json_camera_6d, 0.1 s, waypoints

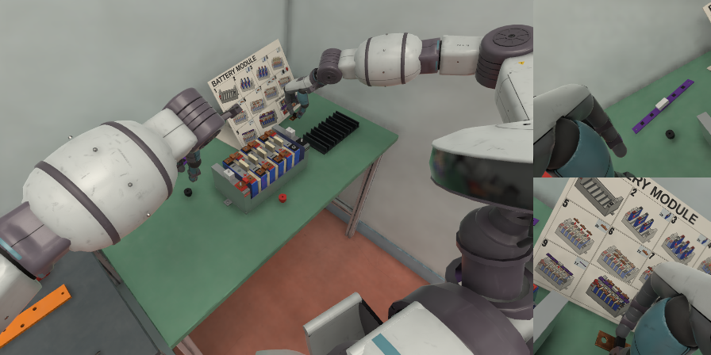R 111 -253 1181, 2 66 75, -72 -51 47, 5, tips 21 39 153, 24 74 155, 9 55 78. L -195 -17 743, 2 66 75, 77 47 -43, 11, tips 22 -36 153, 23 -81 155, 9 -54 93. Base. Camera 850, -2 -66 -75
{"right": {"position": [0.111, -0.253, 1.181], "rotation": [-0.692, 0.550, -0.467, -0.722, -0.511, 0.467], "gripper": 0.005, "thumb": [0.021, 0.039, 0.153], "index": [0.024, 0.074, 0.155], "middle": [0.009, 0.055, 0.078]}, "left": {"position": [-0.195, -0.017, 0.743], "rotation": [0.636, -0.590, 0.497, 0.771, 0.470, -0.429], "gripper": 0.011, "thumb": [0.022, -0.036, 0.153], "index": [0.023, -0.081, 0.155], "middle": [0.009, -0.054, 0.093]}, "base": [0.000, 0.000, 0.000]}

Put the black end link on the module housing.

{"right": {"position": [0.109, -0.249, 1.127], "rotation": [-0.678, 0.560, -0.476, -0.735, -0.495, 0.463], "gripper": 0.000, "thumb": [0.023, 0.053, 0.149], "index": [0.027, 0.060, 0.150], "middle": [0.009, 0.055, 0.079]}, "left": {"position": [-0.195, -0.017, 0.742], "rotation": [0.636, -0.590, 0.497, 0.771, 0.470, -0.429], "gripper": 0.012, "thumb": [0.022, -0.036, 0.154], "index": [0.023, -0.080, 0.155], "middle": [0.009, -0.054, 0.093]}, "base": [0.000, 0.000, 0.001]}
